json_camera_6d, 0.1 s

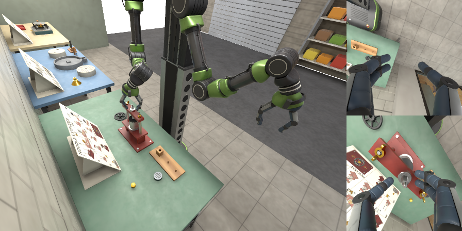R -240 -49 940, -9 76 65, 99 1 12, 44, tips 0 -31 145, 12 30 146, -12 30 146. L 376 34 619, -9 75 65, 83 41 -37, 59, tips 0 39 146, 12 -37 146, -12 -37 146. Base. Camera 856, 9 -75 -65
{"right": {"position": [-0.240, -0.049, 0.940], "rotation": [-0.079, -0.655, 0.752, 0.993, 0.015, 0.118], "gripper": 0.044, "thumb": [0.000, -0.031, 0.145], "index": [0.012, 0.030, 0.146], "middle": [-0.012, 0.030, 0.146]}, "left": {"position": [0.376, 0.034, 0.619], "rotation": [0.546, -0.511, 0.664, 0.833, 0.413, -0.368], "gripper": 0.059, "thumb": [0.000, 0.039, 0.146], "index": [0.012, -0.037, 0.146], "middle": [-0.012, -0.037, 0.146]}, "base": [0.000, 0.000, 0.000]}

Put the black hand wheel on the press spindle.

{"right": {"position": [-0.242, -0.081, 0.906], "rotation": [-0.120, -0.636, 0.762, 0.989, -0.006, 0.151], "gripper": 0.045, "thumb": [0.000, -0.031, 0.145], "index": [0.012, 0.030, 0.146], "middle": [-0.012, 0.031, 0.146]}, "left": {"position": [0.328, 0.031, 0.631], "rotation": [0.572, -0.498, 0.652, 0.816, 0.428, -0.388], "gripper": 0.059, "thumb": [0.000, 0.039, 0.146], "index": [0.012, -0.037, 0.147], "middle": [-0.012, -0.037, 0.147]}, "base": [0.000, 0.000, 0.000]}
